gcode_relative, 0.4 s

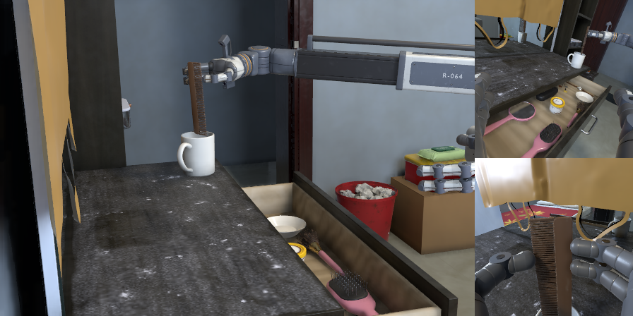R 818 -337 357, 80 59 -8, 59 -80 1, 33, tips 0 -27 130, 12 24 131, -12 24 131. L 558 319 305, 60 -79 -7, -78 -61 18, 126, tips 0 75 145, 12 -74 147, -12 -74 147. Camera 1069 1127 552, -22 -94 -25, -97 24 -3

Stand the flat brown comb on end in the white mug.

T1 G91 G1 X9.7 Y8.0 Z-47.3 A0.0 B0.0 C0.0 S18.2
